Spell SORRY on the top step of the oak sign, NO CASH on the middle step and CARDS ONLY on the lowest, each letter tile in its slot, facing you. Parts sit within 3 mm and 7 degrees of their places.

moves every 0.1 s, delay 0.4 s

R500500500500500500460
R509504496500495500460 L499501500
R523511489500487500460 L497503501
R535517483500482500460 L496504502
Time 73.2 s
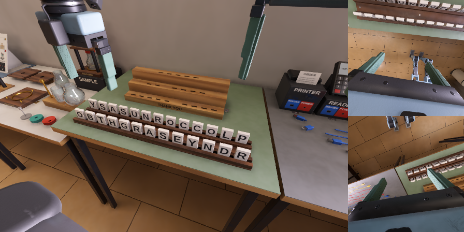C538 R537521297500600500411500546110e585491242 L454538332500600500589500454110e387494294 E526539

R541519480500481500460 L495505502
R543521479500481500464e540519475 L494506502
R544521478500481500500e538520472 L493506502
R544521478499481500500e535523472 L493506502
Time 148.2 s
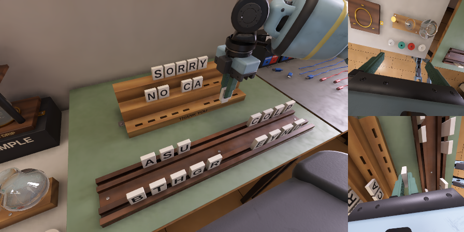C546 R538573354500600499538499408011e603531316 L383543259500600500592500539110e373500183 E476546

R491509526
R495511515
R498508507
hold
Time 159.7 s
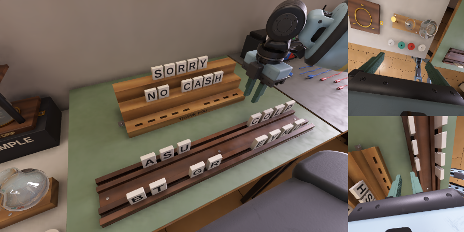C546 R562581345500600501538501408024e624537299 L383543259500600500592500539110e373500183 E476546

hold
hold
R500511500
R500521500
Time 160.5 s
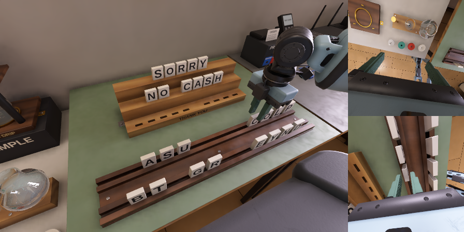C546 R565592340500600500538500408024e628540294 L383543259500600500592500539110e373500183 E476546

R500502500
hold
hold
hold
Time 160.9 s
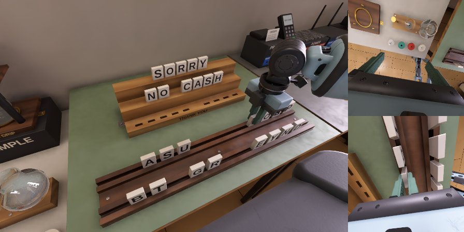C546 R565595340500600500538500408011e628540294 L383543259500600500592500539110e373500183 E476546

hold
R499485500
R495469500
R477468500
R458477499e475489528
R448485499e468489533
R445491499e463491533
R445495498e460494531
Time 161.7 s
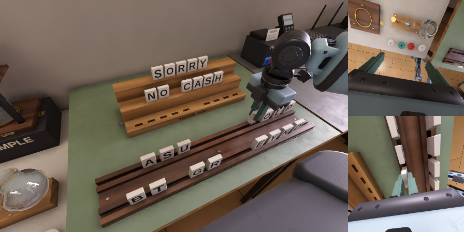C546 R563587340500600501538501407011e625539297 L383543259500600500592500539110e373500183 E476546

R445495498e458493528
R445498498e456493525
R445500498
R445500499
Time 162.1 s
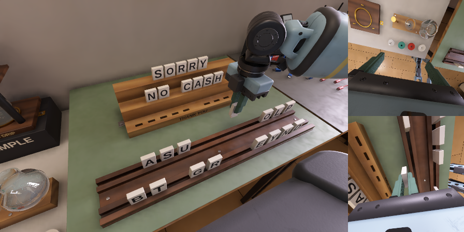C546 R541581340500600500538500408011e609534312 L383543259500600500592500539110e373500183 E476546

R445501498
R445502498
R445503499e450496508
R445504499
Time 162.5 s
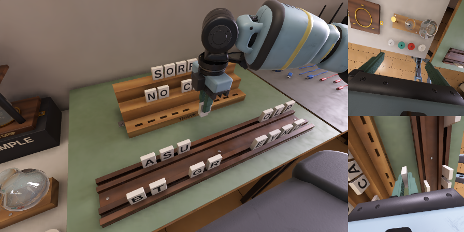C546 R516580339500600500538500408011e588533323 L383543259500600500592500539110e373500183 E476546

R447506499
R453509498
R460509499
R472510500
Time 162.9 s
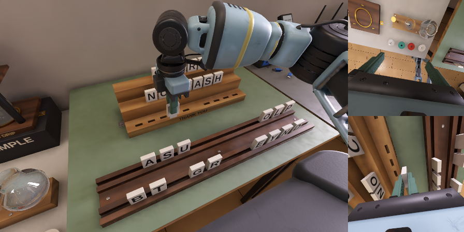C546 R492582339500600500538500408011e565532327 L383544259500600500592500539110e373500183 E476546

R484510500
R493507500
hold
hold
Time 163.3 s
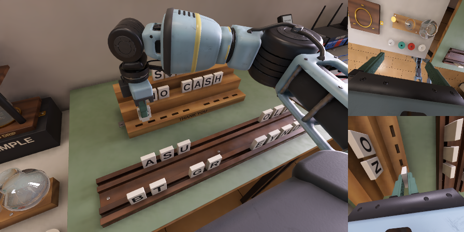C546 R472586339500600500538500408011e547535327 L383544259500600500592500539110e373500183 E476546

hold
R501504500
R501510500e500502501
R500514500e500503501
